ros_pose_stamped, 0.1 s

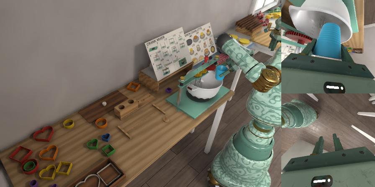R 256 -420 1118, -1 2 -100, 71 -71 -1, 31. L 386 57 1049, 50 51 -70, -71 71 0, 73. Base. Camera -194 1338 1943, 57 -51 -65, -67 -74 0
right_pose: {position: {x: 0.2562, y: -0.4198, z: 1.1181}, orientation: {x: -0.924, y: -0.381, z: 0.000, w: 0.008}}
right_gripper: {position: 0.0308}
left_pose: {position: {x: 0.3856, y: 0.0568, z: 1.0489}, orientation: {x: -0.353, y: 0.852, z: 0.149, w: 0.355}}
left_gripper: {position: 0.0733}
base: {forward: 0.0000, left: 0.0000, turn_left: 0.000}

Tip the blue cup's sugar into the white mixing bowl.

right_pose: {position: {x: 0.2560, y: -0.4198, z: 1.1182}, orientation: {x: -0.924, y: -0.381, z: -0.001, w: 0.008}}
left_pose: {position: {x: 0.3840, y: 0.0539, z: 1.0442}, orientation: {x: -0.354, y: 0.854, z: 0.147, w: 0.353}}
left_gripper: {position: 0.0674}
base: {forward: 0.0000, left: -0.0001, turn_left: 0.000}
